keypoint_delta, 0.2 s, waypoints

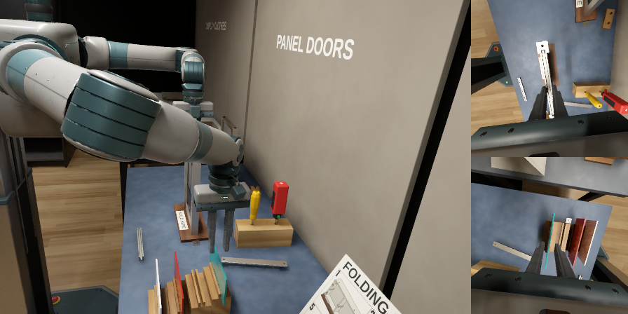R -4 502 683, 0 100 0, -96 0 -28, 26. L -118 384 1044, 3 100 -7, 96 -1 28, 13. Base. Camera 676, 3 35 93, 100 -8 0

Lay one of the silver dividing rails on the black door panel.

R500501498500499503500499503 L501540500485501498511501506 B500500500
